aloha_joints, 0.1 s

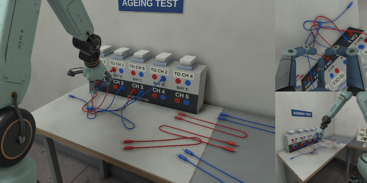R joints -22 12 120 19 13 -20, 443 221 146, 36 29 -89, 84 32 44, 26, tips 0 -21 133, 18 10 132, -19 11 132. Torso joints 218. Base. Camera -153 -468 546, 71 56 -43, 61 -79 -3
[-0.385, 0.211, 2.098, 0.340, 0.224, -0.344, 0.18, 0.000, -0.021, 0.133, 0.018, 0.010, 0.132, -0.019, 0.011, 0.132, 0.218, 0.000, 0.000, 0.000]

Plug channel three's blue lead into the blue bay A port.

[-0.381, 0.285, 1.965, 0.414, 0.527, -0.673, 0.19, 0.000, -0.021, 0.133, 0.018, 0.010, 0.132, -0.018, 0.011, 0.132, 0.218, 0.000, 0.000, 0.000]
